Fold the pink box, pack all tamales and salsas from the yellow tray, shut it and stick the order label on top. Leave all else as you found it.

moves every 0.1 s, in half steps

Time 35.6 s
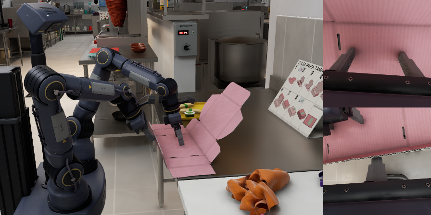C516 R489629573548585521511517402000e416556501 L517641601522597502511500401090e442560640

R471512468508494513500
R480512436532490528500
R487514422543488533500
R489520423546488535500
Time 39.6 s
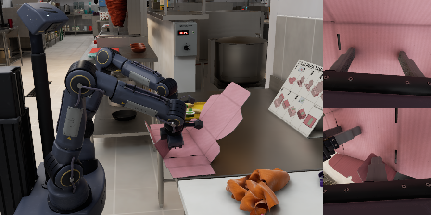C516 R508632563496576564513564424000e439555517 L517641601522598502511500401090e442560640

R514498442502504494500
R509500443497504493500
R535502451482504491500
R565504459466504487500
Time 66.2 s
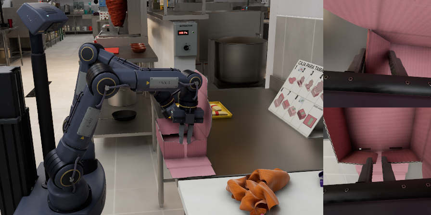C516 R520626558491600498598509515018e453560528 L524633616553584508515500401043e425553637

L486522503502500501480
L490512508
L493506507499500502490
L494502513501500503490
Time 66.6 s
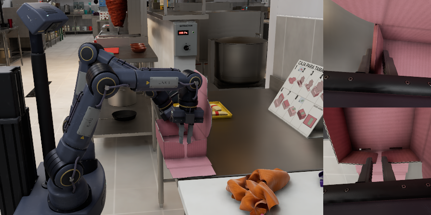C516 R520626558491600498598509515018e453560528 L522636618553584507514500401019e425553638

L494500513502500501490
L497498512500500500491
L498496506500498500494
L499496504502498501495
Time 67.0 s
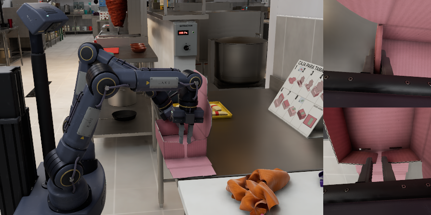C516 R520626558491600499598509515018e453560528 L522636619553585507514500401009e424553639

L499498502500500500495
L499498502500500500500
hold
hold
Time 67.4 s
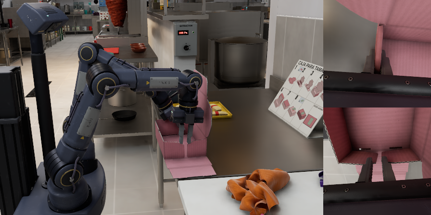C516 R520626558491600498598509515018e453560528 L522636619552585508514501401008e424553639

hold
hold
hold
hold
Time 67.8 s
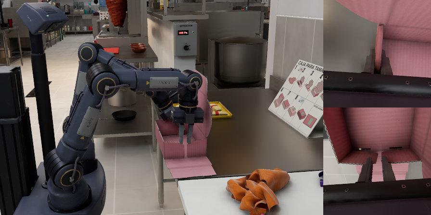C516 R520626558491600499598509515018e453560528 L522636619552585508514501401008e424553638

hold
L499498502498500499514
hold
L499500502
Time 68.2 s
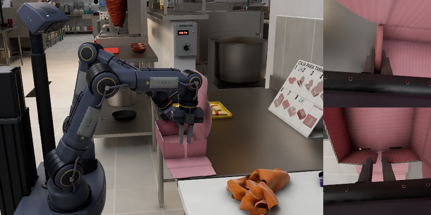C516 R520626558491600499598509515018e453560528 L522636620553585508514500401015e424553639

hold
L499504502500500500487
L500506500
L500512500
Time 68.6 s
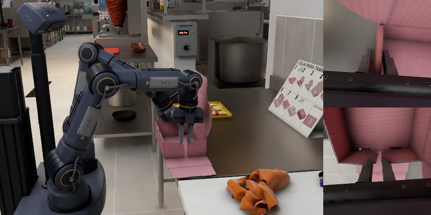C516 R520626558491600498598509515018e453560528 L522637620553585508514500401022e424553638

L499518502
L499528502
L499538502
L499542502
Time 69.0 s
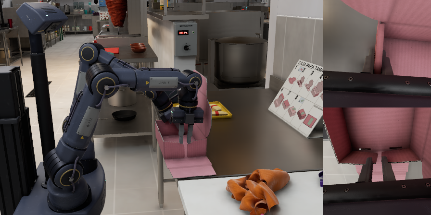C516 R520626558492600499598508515018e453560528 L522639619551585508515500401010e426553638

hold
hold
L501534503502500494500
hold
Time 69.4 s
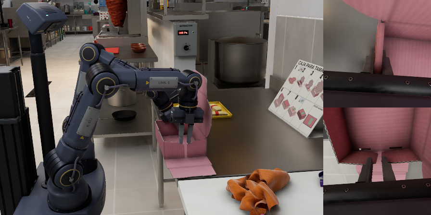C516 R520626558492600499598508515018e453560528 L521639619550587507515500401010e426553638

L503534502
hold
R500494493500500500516 L505520503503500492530
R500460478 L506496502
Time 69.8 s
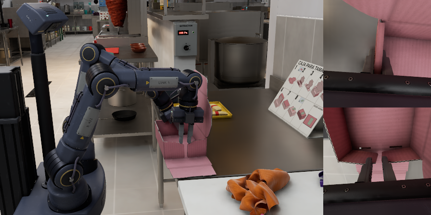C516 R520625557491600498598509515020e453560528 L521639619548587507515500401010e426554638

R498438456500500500529 L508482503502502489500
R495444435
R493456421500500500540 L500490500
R492462418500500500533
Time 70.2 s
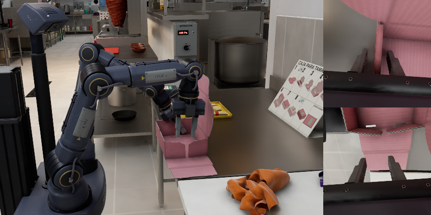C516 R519613542492600499598509515051e449558522 L522637620552585507514500401040e425553639

R491480420503520502500
R492514432509554508500
R490536438512576511500
R488542439514584512500
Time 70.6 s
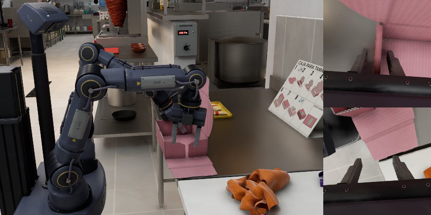C516 R517617527488599510596515474063e446558516 L522637620553585507514500401040e424553639

R484540441514584512500
R482540445515582510500
R479540448513582509500
R475540450512582511500
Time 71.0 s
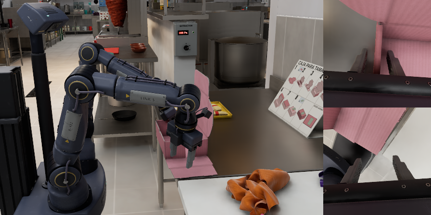C516 R514625516491596526566525430063e442558510 L522637620553585507514500401040e424553639

R473540453514582512500 L499500502
R472542455514584512500
R478532468512564508500
R489512488505528503500
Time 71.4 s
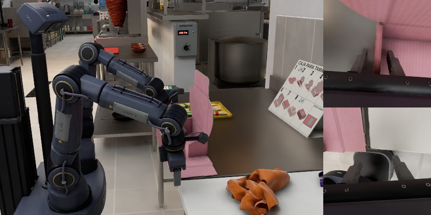C516 R508634507503592538514538408063e435557506 L522637620553585507514500401040e425553639

R497502498
hold
hold
R497498501500500500500
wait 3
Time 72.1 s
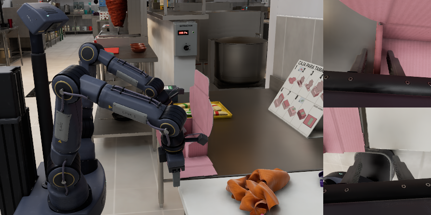C516 R508634507503592538513538408063e434557505 L522637620553585507514500401040e425553639

L501502503500500500460
L502504504
L498504503
L491502503500502500500
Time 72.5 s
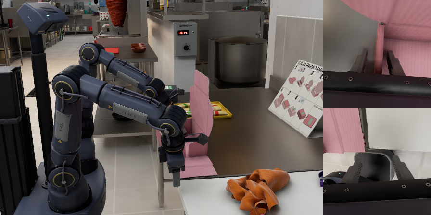C516 R508634507503592538513538408063e434557505 L522638620552585507514500401035e425553639

L487498506500504500500
L487500506500506500500
L491506503
L494512501
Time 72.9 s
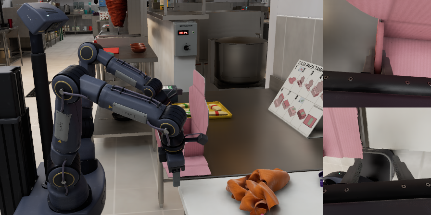C516 R508634507503592538513538408063e434557505 L521638621553585506511500401009e423553641

hold
hold
R497534505500504500500
R494570513500506500500
R494580520506506499500e526506508
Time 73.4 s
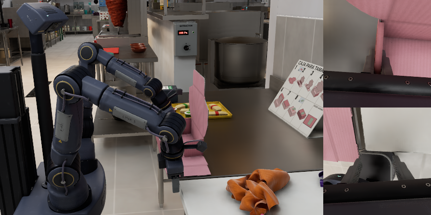C516 R508639507503592538511538408063e436557506 L520638621553585506510500401009e423553641

R494572527510504499500
R495536526
R496498521
R497468512494500498500
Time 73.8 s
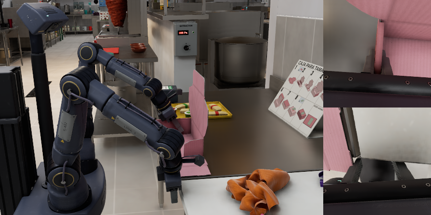C516 R507651512504591542509542409062e439558507 L520638621553585506510500401009e423553641

R499456509487500498500
R499452512482500498500
R498454518482498498500
R497456522482498498500
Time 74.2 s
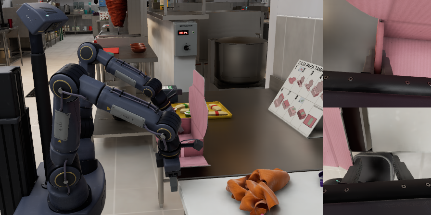C516 R507641513506595531509531405062e432556507 L520638621553585506510500401009e423553641

R497460527484500499500
R496460531482500498500
R495464533481500499500
R496470536481500499500
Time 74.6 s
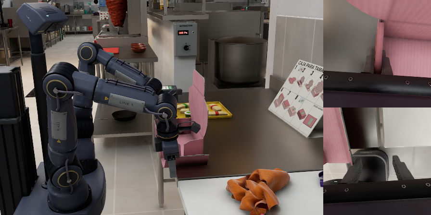C516 R506633519507598519509518402062e427555506 L520638621553585506510500401009e423553641

R496476536484500499500
R493482539496498499500
R491492542512498501500
R491504542531500504500
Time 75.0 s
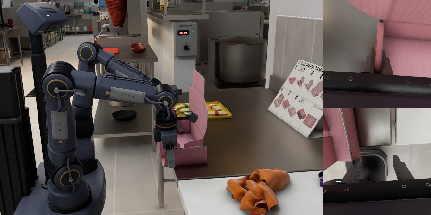C516 R505629527507598517510516402062e425555507 L520638621553585505510500401009e423553641

R493512543544500505500
R494520542552500505500 L499514502500498500500
R494524542553500507500
R495526537556500506500
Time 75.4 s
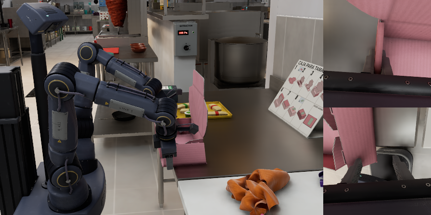C516 R504633536503586551508551414062e429555507 L520638621553585505510500400009e423553641

R494524534556500506500
R496520528552500505500
R498514525547500505492
R499498523534502503500
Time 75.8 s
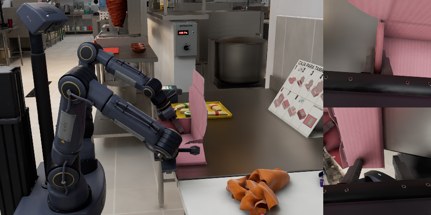C516 R503638542500559581506580441062e440558506 L520638621553585505510500400009e423553641

R502480523517504499486
R507466519502508494500
R516458515495514489500
R530458520492518487497
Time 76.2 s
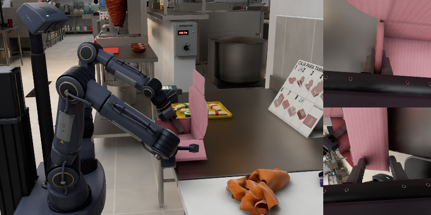C516 R505632545507554584505583445049e436557506 L520638621553585506511500401009e423553641

R543460526493518486500
R548462532491520484500
R548466536491520484500
R549470542492520483500
